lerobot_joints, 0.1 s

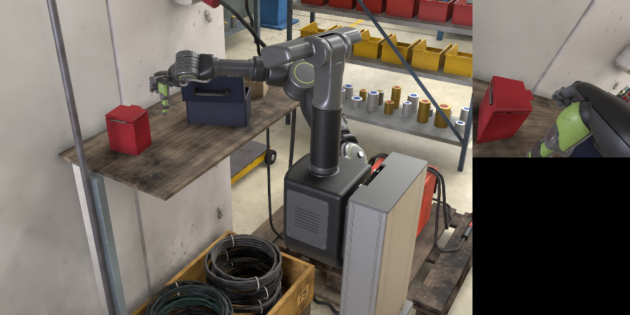R joints 137 24 60 74 84 73 -99, 637 -98 167, 31 2 -95, 81 -53 26, 83, tips 16 -2 113, 25 100 110, 7 102 115, -11 102 110, -29 98 91. Torso joints 788. Camera -432 984 823, 52 -70 -50, -81 -58 -3
{"j1.pos": 136.6, "j2.pos": 24.4, "j3.pos": 60.4, "j4.pos": 73.8, "j5.pos": 83.5, "j6.pos": 72.6, "j7.pos": -99.1, "grip.pos": 100, "thumb_x.pos": 16.1, "thumb_y.pos": -2.1, "thumb_z.pos": 113.3, "index_x.pos": 25.1, "index_y.pos": 100.2, "index_z.pos": 109.7, "middle_x.pos": 6.5, "middle_y.pos": 102.3, "middle_z.pos": 114.7, "ring_x.pos": -11.2, "ring_y.pos": 101.8, "ring_z.pos": 110.0, "little_x.pos": -29.2, "little_y.pos": 97.5, "little_z.pos": 90.8, "t1.pos": 788.0}

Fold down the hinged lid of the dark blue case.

{"j1.pos": 139.3, "j2.pos": 26.4, "j3.pos": 59.4, "j4.pos": 74.0, "j5.pos": 85.6, "j6.pos": 79.5, "j7.pos": -97.1, "grip.pos": 100, "thumb_x.pos": 16.1, "thumb_y.pos": -2.0, "thumb_z.pos": 113.3, "index_x.pos": 25.1, "index_y.pos": 100.2, "index_z.pos": 109.7, "middle_x.pos": 6.3, "middle_y.pos": 101.8, "middle_z.pos": 114.7, "ring_x.pos": -11.4, "ring_y.pos": 101.8, "ring_z.pos": 110.0, "little_x.pos": -29.3, "little_y.pos": 97.5, "little_z.pos": 90.9, "t1.pos": 788.0}
